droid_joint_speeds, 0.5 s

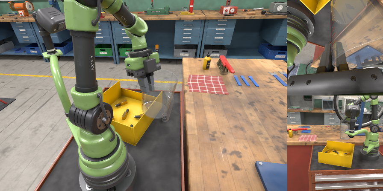R joints -25 6 123 -35 70 105, 199 50 221, -2 -26 -97, 100 0 -2, 9. Camera -64 -323 504, 46 69 -57, 81 -58 -4

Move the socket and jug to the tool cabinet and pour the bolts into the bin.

[0.00, 0.57, 0.41, -0.36, -0.99, 1.11, 1.00]
